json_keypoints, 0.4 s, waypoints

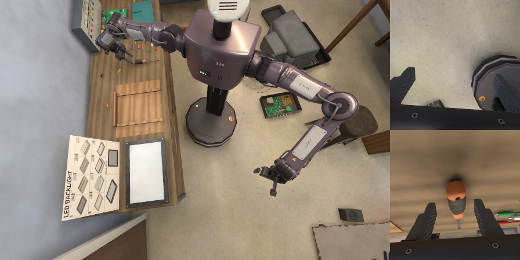R -18 -688 819, -24 44 -87, -88 -48 0, 52. L 439 455 897, 0 0 -100, 0 -100 0, 110. Base. Camera 613 139 1903, -26 -14 -96, -39 92 -3
{"right": {"points": [9.9, -741.5, 922.5, 13.3, -671.2, 818.8, -50.2, -705.7, 818.5]}, "left": {"points": [438.8, 455.3, 1017.1, 438.6, 390.3, 897.1, 438.6, 520.3, 897.1]}, "base": [0.0, 0.0, 0.000]}

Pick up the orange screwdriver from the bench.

{"right": {"points": [2.5, -729.6, 914.6, 6.0, -659.7, 810.6, -57.5, -694.1, 810.5]}, "left": {"points": [439.2, 454.9, 1017.2, 438.9, 389.9, 897.2, 438.9, 519.9, 897.2]}, "base": [0.2, 0.1, 0.000]}
